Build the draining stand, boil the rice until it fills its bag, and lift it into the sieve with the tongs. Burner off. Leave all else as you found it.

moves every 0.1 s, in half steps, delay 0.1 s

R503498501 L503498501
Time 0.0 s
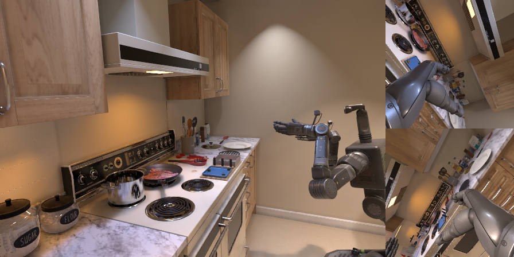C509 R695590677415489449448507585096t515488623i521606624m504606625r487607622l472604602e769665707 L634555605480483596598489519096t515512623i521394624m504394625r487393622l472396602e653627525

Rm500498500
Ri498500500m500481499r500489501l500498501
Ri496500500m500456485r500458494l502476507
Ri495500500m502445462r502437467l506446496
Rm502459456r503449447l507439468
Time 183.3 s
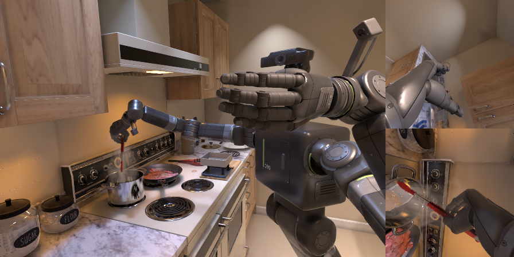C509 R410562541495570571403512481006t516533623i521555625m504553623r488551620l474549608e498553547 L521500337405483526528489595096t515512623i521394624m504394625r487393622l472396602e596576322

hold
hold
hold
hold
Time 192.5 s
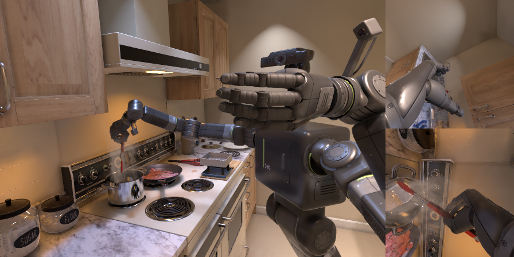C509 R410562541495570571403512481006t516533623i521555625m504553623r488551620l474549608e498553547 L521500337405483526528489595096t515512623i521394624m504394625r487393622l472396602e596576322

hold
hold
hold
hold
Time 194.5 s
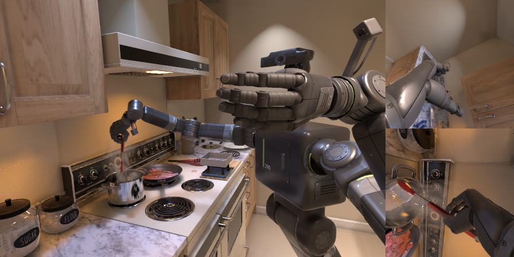C509 R410562541495570571403512481006t516533623i521555625m504553623r488551620l473549608e498553547 L521500337405483526528489595096t515512623i521394624m504394625r487393622l472396602e596576322

hold
hold
hold
hold
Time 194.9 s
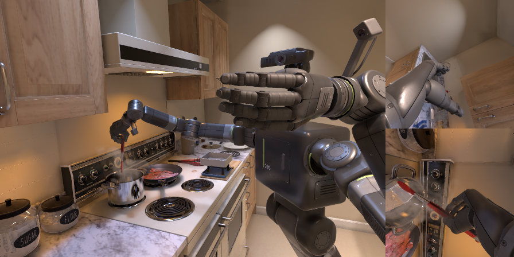C509 R410562541495570571403512481006t516533623i521555625m504553623r488551620l473549608e498553547 L521500337405483526528489595096t515512623i521394624m504394625r487393622l472396602e596576322

hold
hold
hold
hold
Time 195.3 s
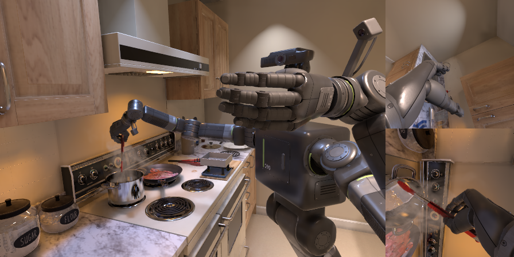C509 R410562541495570571403512481006t516533623i521555625m504553623r488551620l473549608e498553547 L521500337405483526528489595096t515512623i521394624m504394625r487393622l472396602e596576322

hold
hold
hold
hold
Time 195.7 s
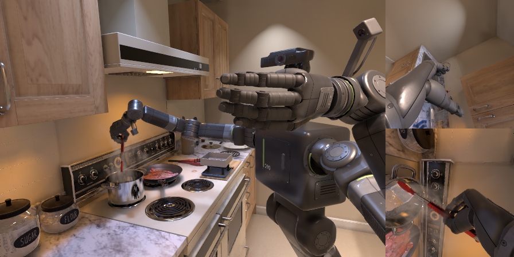C509 R410562541495570571403512481006t516533623i521555625m504553623r488551620l473549608e498553547 L521500337405483526528489595096t515512623i521394624m504394625r487393622l472396602e596576322

hold
hold
hold
Rr500497498l502499499
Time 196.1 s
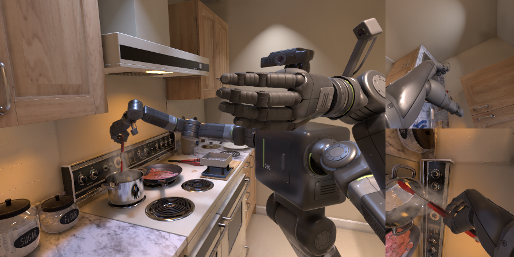C509 R410562541495570571403512481006t516533623i521555625m504553623r488551620l473549608e498553547 L521500337405483526528489595096t515512623i521394624m504394625r487393622l472396602e596576322

hold
hold
hold
hold
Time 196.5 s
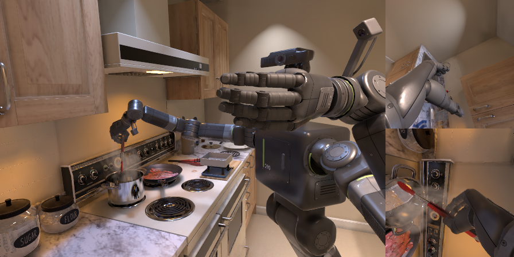C509 R410562541495570571403512481006t516533623i521555625m504553623r488551620l474549608e498553547 L521500337405483526528489595096t515512623i521394624m504394625r487393622l472396602e596576322

hold
hold
hold
hold
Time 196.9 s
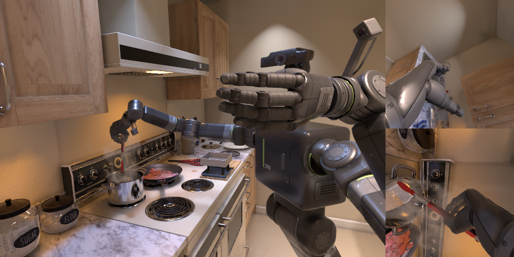C509 R410562541495570571403512481006t516533623i521555625m504553623r488551620l474549608e498553547 L521500337405483526528489595096t515512623i521394624m504394625r487393622l472396602e596576322

hold
hold
hold
Rr501498499l500499499
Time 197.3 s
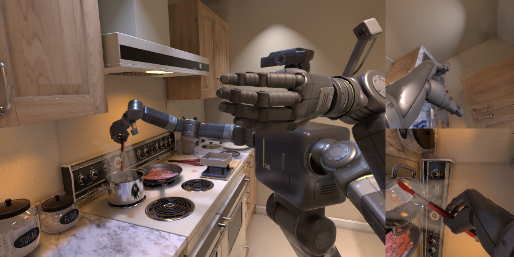C509 R410562541495570571403512481006t516533623i521555625m504553623r488551620l474549608e498553547 L521500337405483526528489595096t515512623i521394624m504394625r487393622l472396602e596576322

hold
hold
hold
hold
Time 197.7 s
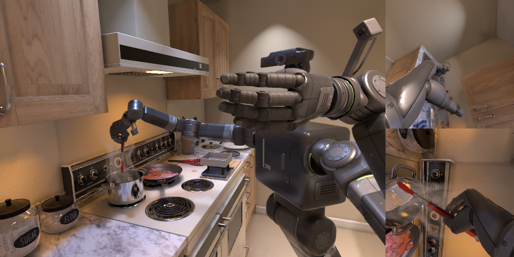C509 R410562541495570571403512481006t516533623i521555625m504553623r488552620l474549607e498553547 L521500337405483526528489595096t515512623i521394624m504394625r487393622l472396602e596576322

hold
hold
hold
hold
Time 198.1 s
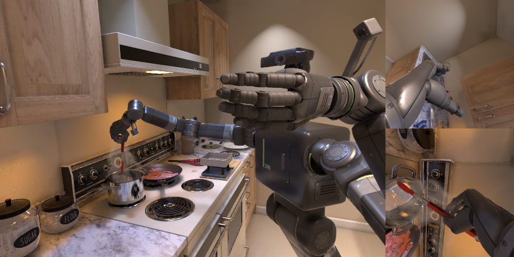C509 R410562541495570571403512481006t516533623i521555625m504553623r488552620l474549607e498553547 L521500337405483526528489595096t515512623i521394624m504394625r487393622l472396602e596576322

hold
hold
hold
hold
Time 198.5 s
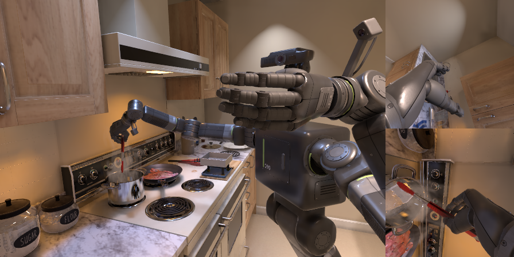C509 R410562541495570571403512481006t516533623i521555625m504553623r488552620l474549607e498553547 L521500337405483526528489595096t515512623i521394624m504394625r487393622l472396602e596576322

hold
hold
hold
hold
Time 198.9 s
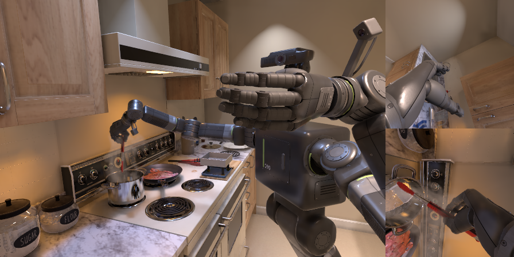C509 R410562541495570571403512481006t516533623i521555625m504553623r488552620l474549607e498553547 L521500337405483526528489595096t515512623i521394624m504394625r487393622l472396602e596576322

hold
hold
hold
hold
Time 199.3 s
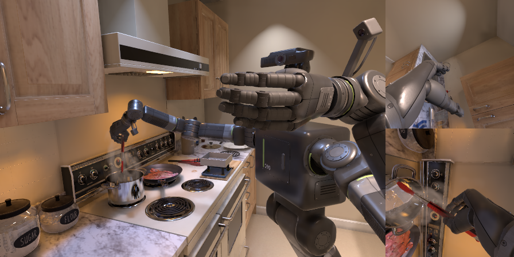C509 R410562541495570571403512481006t516533623i521555625m504553623r488552620l474549607e498553547 L521500337405483526528489595096t515512623i521394624m504394625r487393622l472396602e596576322

hold
hold
hold
hold
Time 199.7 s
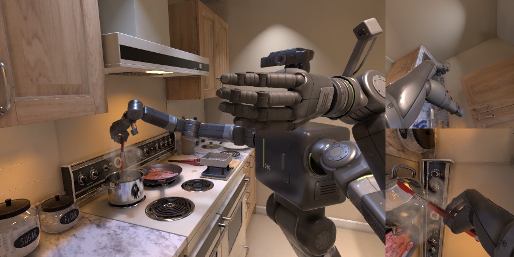C509 R410562541495570571403512481006t516533623i521555625m504553623r488552620l474549607e498553547 L521500337405483526528489595096t515512623i521394624m504394625r487393622l472396602e596576322

hold
hold
hold
hold
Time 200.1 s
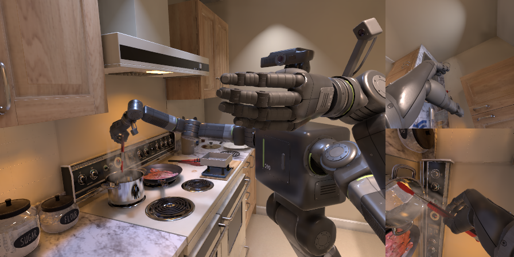C509 R410562541495570571403512481006t516533623i521555625m504553623r488552620l474549607e498553547 L521500337405483526528489595096t515512623i521394624m504394625r487393622l472396602e596576322

hold
hold
hold
hold
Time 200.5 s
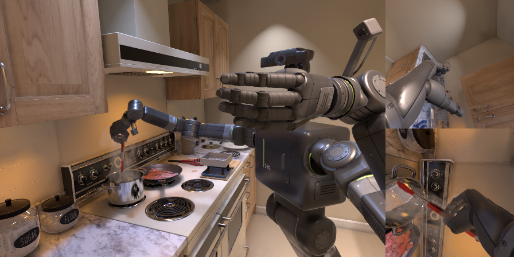C509 R410562541495570571403512481006t516533623i521555625m504553623r488552620l474549607e498553547 L521500337405483526528489595096t515512623i521394624m504394625r487393622l472396602e596576322

hold
hold
hold
hold
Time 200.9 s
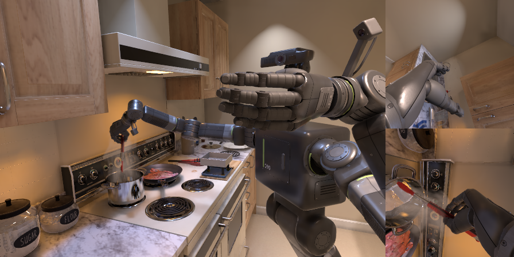C509 R410562541495570571403512481006t516533623i521555625m504553623r488552620l474549607e498553547 L521500337405483526528489595096t515512623i521394624m504394625r487393622l472396602e596576322

hold
hold
hold
hold
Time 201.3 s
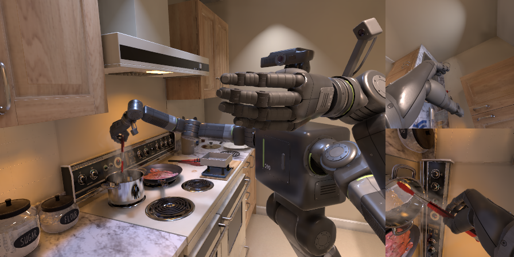C509 R410562541495570571403512481006t516533623i521555625m504553623r488552620l474549607e498553547 L521500337405483526528489595096t515512623i521394624m504394625r487393622l472396602e596576322

hold
hold
hold
hold
